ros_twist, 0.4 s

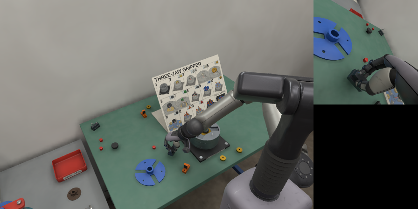R 474 0 901, 1 0 -100, 84 53 1, 11, tips 13 27 104, 19 51 105, 6 50 105, -8 34 49. Base. Camera -87 348 1721, 68 -35 -64, -49 -87 -5

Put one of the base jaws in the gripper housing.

twist: {linear: {x: 0.001, y: -0.002, z: 0.015}, angular: {x: 0.00, y: 0.00, z: 0.01}}
gripper: {position: 0.000}
thumb: {thumb_x: 0.000, thumb_y: 0.000, thumb_z: 0.000}
index: {index_x: 0.000, index_y: 0.000, index_z: 0.000}
middle: {middle_x: 0.000, middle_y: 0.000, middle_z: 0.000}
ring: {ring_x: 0.000, ring_y: 0.001, ring_z: -0.004}
cmd_vel: {linear: {x: 0.000, y: 0.000}, angular: {z: 0.000}}
